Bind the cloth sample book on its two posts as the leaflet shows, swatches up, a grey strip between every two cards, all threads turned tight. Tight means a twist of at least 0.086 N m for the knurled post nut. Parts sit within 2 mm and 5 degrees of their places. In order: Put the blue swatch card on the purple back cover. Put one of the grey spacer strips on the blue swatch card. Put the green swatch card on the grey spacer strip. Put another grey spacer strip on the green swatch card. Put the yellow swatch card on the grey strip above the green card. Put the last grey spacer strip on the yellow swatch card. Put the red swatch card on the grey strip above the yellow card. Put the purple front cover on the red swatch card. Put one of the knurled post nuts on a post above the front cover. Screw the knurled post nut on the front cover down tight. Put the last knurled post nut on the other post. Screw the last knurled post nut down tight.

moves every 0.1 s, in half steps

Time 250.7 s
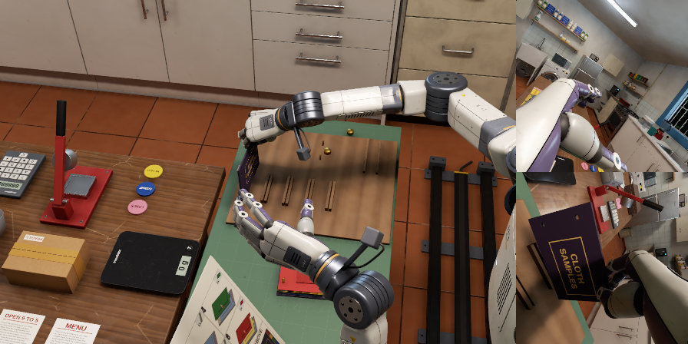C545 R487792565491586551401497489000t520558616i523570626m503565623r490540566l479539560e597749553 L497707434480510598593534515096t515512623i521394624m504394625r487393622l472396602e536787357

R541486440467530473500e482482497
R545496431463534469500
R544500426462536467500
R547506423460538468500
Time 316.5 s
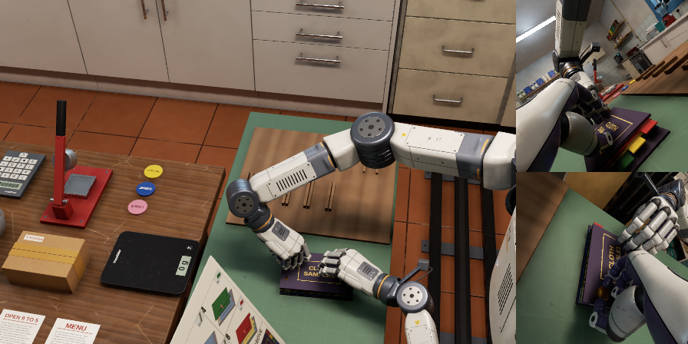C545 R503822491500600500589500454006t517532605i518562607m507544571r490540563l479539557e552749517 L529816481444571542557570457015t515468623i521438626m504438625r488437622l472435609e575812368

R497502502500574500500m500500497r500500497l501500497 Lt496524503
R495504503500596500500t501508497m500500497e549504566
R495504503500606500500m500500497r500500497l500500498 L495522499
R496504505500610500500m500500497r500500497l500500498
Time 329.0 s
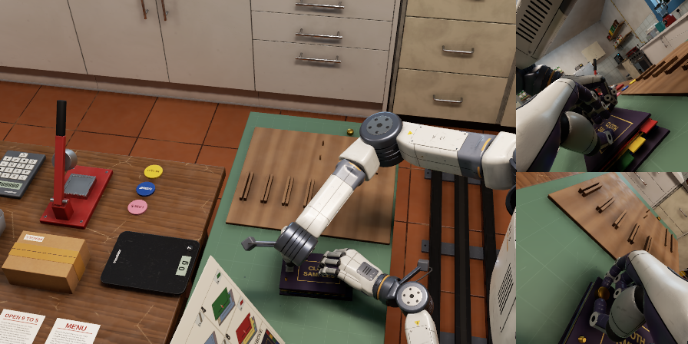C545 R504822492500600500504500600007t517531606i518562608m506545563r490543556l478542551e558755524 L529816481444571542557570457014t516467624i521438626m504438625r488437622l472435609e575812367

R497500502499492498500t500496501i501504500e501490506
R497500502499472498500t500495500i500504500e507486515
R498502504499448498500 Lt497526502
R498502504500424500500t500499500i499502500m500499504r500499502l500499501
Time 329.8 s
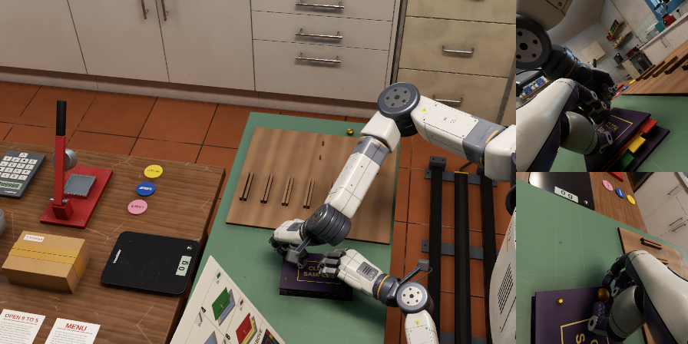C545 R504822492501600501420500559013t517527607i518567608m506544571r490542561l478539555e569746538 L529816481444571543557570457014t515467624i521438626m504438625r488437622l472435609e575812367

R497502502498398501500m500500504e560466550
R497502502498414501500r500499504
R494502501498436501500
R495502503498466501500
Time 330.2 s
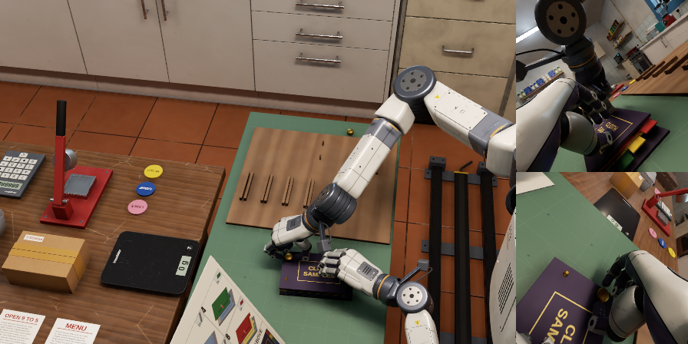C545 R503822493500600501400500509013t517527607i518567608m506544574r490540565l478539559e579740546 L529816481444571542556570457015t515467624i521438626m504438625r488437622l472435609e575812367

Rr500500501
R498502501499498498500
hold
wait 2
R497504502t500505499i500495500
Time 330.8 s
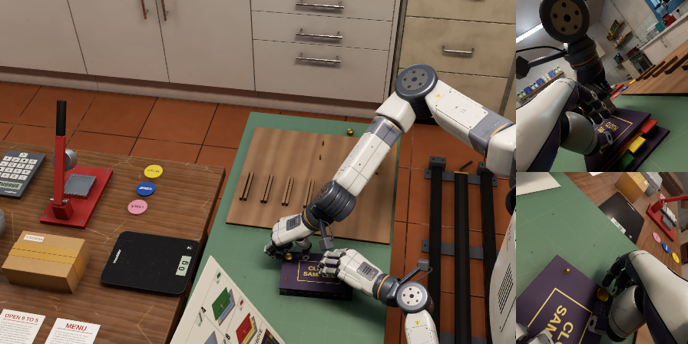C545 R503822493500600500400500506013t517527607i518567608m506544574r490540566l478539559e580739547 L529816481444571542556570457014t515467624i521438626m504438625r488437622l472435609e575812367

R497504502500502500500
R497506502500504500500i500495500
Rt500498500i500495500
R497504502500504500500i500495500
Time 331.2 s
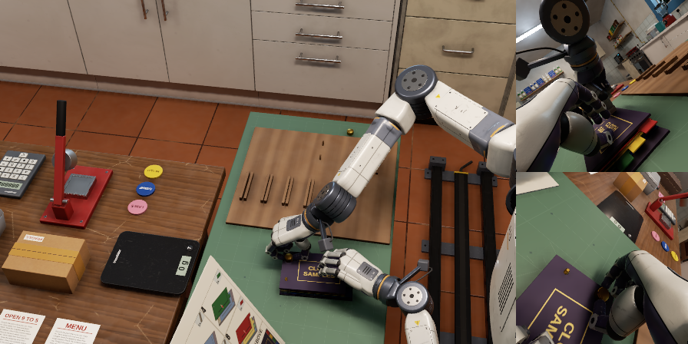C545 R503822493500600500400500508008t517529606i518562608m506544574r490540566l478539559e580740547 L529816481444571542556570457014t515467624i521438626m504438625r488437622l472435609e575812367

R497504502500508500500t500499500i500499500
R500504500499526498500t501510496i501492495m500500499r500500499l501500499
R500504500499550498500t502520490i503485489m500500497r500500497l501500497
R500504500500572500500t503525486i505479484e458520469
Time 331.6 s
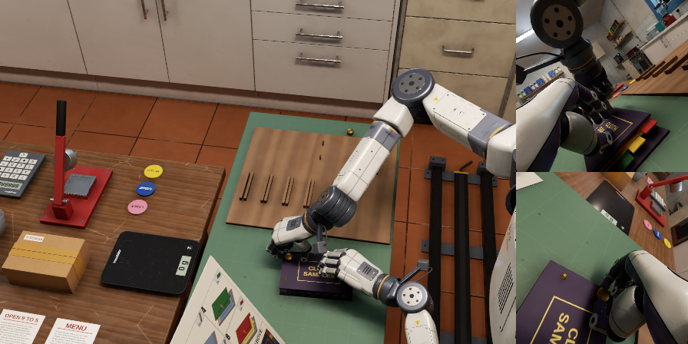C545 R503823493500600500404500526007t517530606i518560608m506544573r490540565l479539558e578742545 L529816481444571542556570457014t515467624i521438626m504438625r488437622l472435609e575812367

R500504500500582500500m500500497r500500497
R497504499500576500500t504525485i503476483m500500497r500500497l501501498
R497504499502562499500i505476483m500500497l501501498
R497504499502552499500m500500497r500500497l501501498
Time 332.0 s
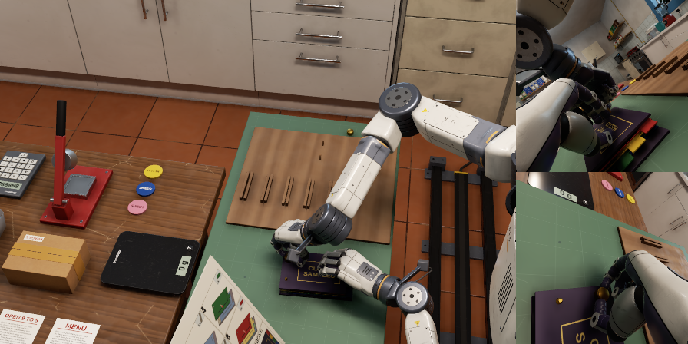C545 R504822493500600500429500570006t516532607i518561609m506544569r491540561l479540555e569747538 L529816481444571542556570457014t515467624i521438626m504438625r488437622l472435609e575813368

R496504500500548500500m500500497r500500497l500500498e470512469
R496504500499546498500
R497506502499544498500m500500497r499501498l500500498
R497506502499544498500
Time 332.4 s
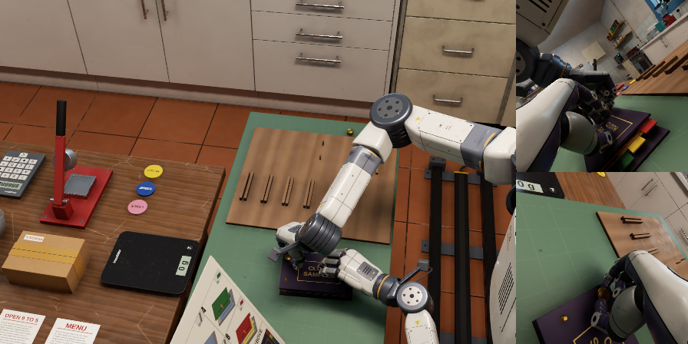C545 R504822492500600500452500588005t516532607i518561609m506544566r491540559l479540553e564750533 L529816481444571542556570457014t515467624i521438626m504438625r488437622l472435609e575812368

R498506501502546499500
R496504500501546497500m500501498r500501499l500501499e478514471
R496504500499544498500
R496504500500544500500
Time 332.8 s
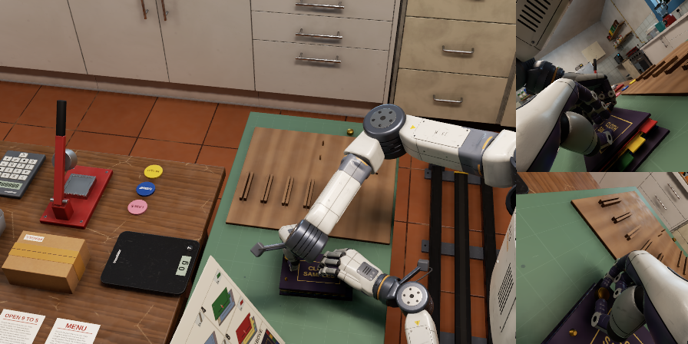C545 R504822492500600500485500599006t515532607i518561609m506545563r490541557l479541552e560753527 L529816481444571542556570457014t515467623i521438626m504438625r488437622l472435609e575812368

R498506501500542500500t506524484i506475481r500501499l500501499
R498506501499528498500
Re494498494
Rr499501499
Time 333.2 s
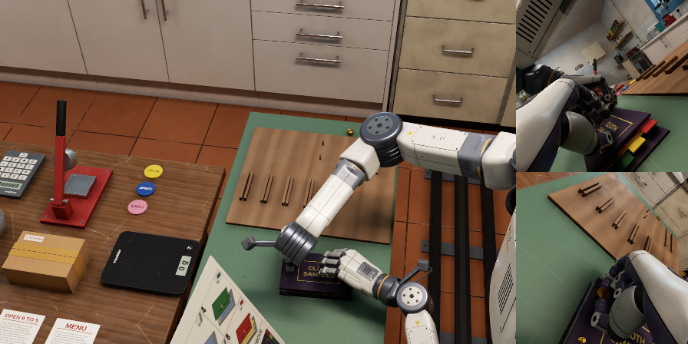C545 R504822492500600500505500600006t516532607i518561609m506545563r490542556l478542551e558755524 L529816481444571542556570457014t515467623i521438626m504438625r488437622l472435609e575812368

hold
hold
R497504502t503513493i503486492
R497502502499498498500t499500500i500499500r501500500 Lt497527503
Rt499498500i499502500
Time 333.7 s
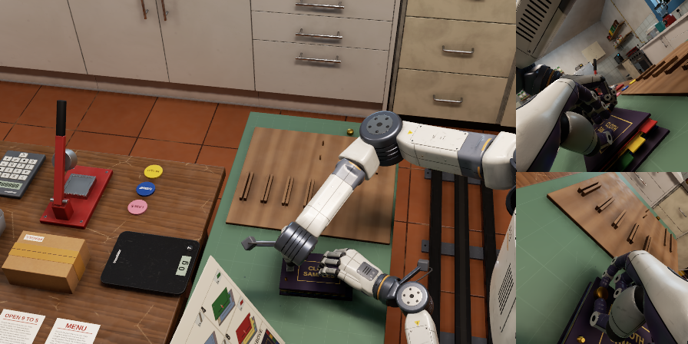C545 R505822492500600500505500600006t517532607i521561609m506545563r490542556l478542551e558754524 L529816481444571542556570457014t515467624i521438626m504438625r488437622l472435609e575813368

R492500502500492500500t499495501i498504500
R495502503500472500500t500493500i498507499m500499503r500499502l500499501
R498502504500450500500t501494500m500499507r500498506l501497503
R498502504499438498500t501499499i499503499m500498507r499499505l500499504
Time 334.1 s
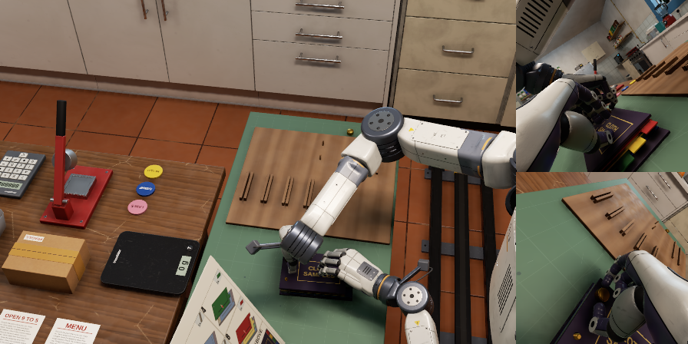C545 R504822492500600500492500600014t516526607i518566609m506544564r491542557l478541551e560753527 L529816481444571543556570457014t515467625i521438626m504438625r488437622l472435609e575813368

R498502504499430498500i500500499m500499507r500499503l500499503e529474541 L496524500
R495502503498428501500t501502499m500500505r500500502l500499506
R497502502498430501500r500500502 L495524499t498526501
R497502502500436500500r500500502e535476539
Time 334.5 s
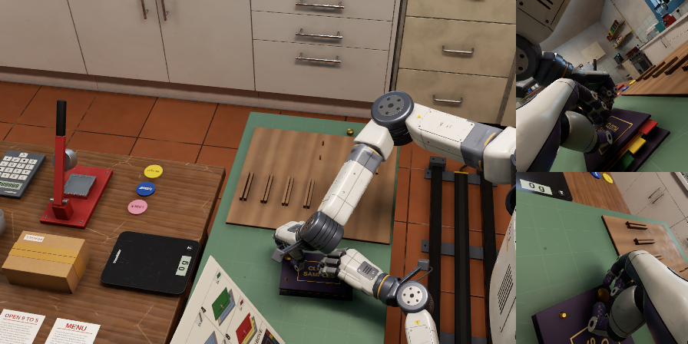C545 R504822492500600500440500580014t517526606i517568608m506543573r490541562l478539558e567748535 L529816481444571543556570457015t515468625i521438626m504438625r488437622l472435609e575812368

R497502502500446500500m500500501r500500502
R497502502500466500500r500500502
Rr500500502
Rr500500502
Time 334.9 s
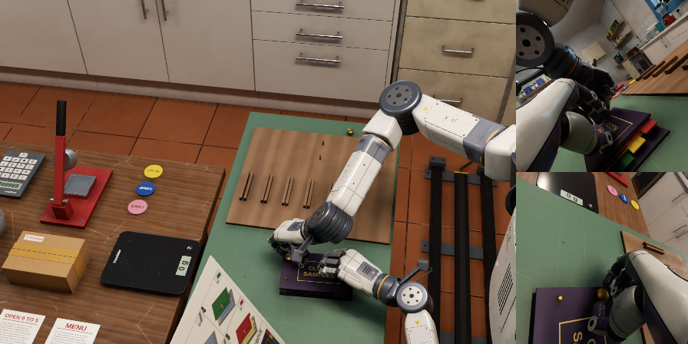C545 R504822493500600501422500562014t517527606i517568608m506543574r490541565l478539559e571745540 L529816481444571542557570457015t515467624i521438626m504438625r488437622l472435609e575813368

hold
hold
R498504501497502499500t500505500i500495500
R498506501
R498506501500504500500i501495500
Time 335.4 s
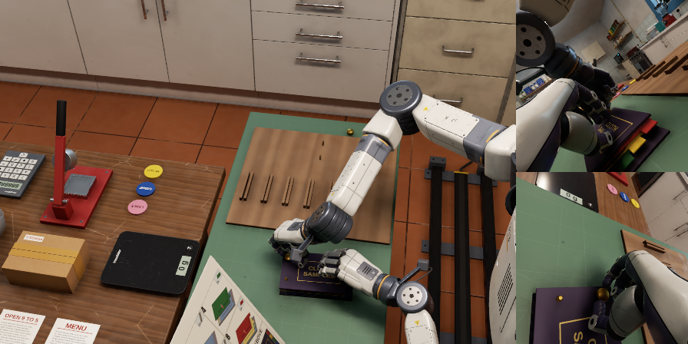C545 R504822492500600500422500563009t517529606i518564608m506543574r490540566l478539559e571745540 L529816481444571542557570457015t515468624i521438626m504438625r488437622l472435609e575813368

Rt500497500i500495500
R497504502500504500500t500497500i500495500 Lt497525502
R497504502500506500500t501502499i501496498
R498504501500516500500t502514495i503488493m500500498r500500498l501501498
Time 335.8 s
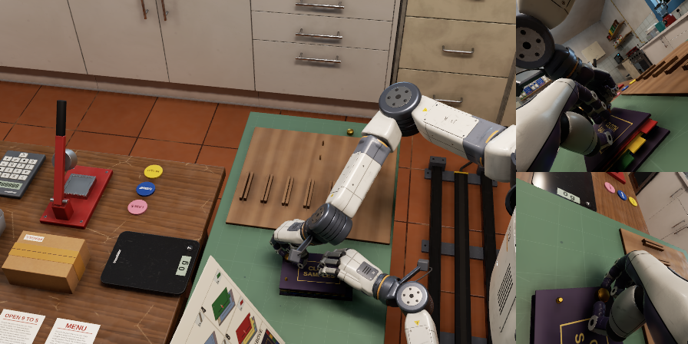C545 R504823493500600500424500565009t517528606i518560608m506543574r490540566l478539559e570746539 L529816481444571542557570457015t515468623i521438626m504438625r488437622l472435609e575813368

R500502500499528498500t503523489i504482487m500500497r500500497
R499502498499538498500t503524487i504479485m500500497l501501497
R497502499500544500500t504525485i504477484m500500497r500500497e472508473
R498502501500544500500m500500497r500500497l500500498
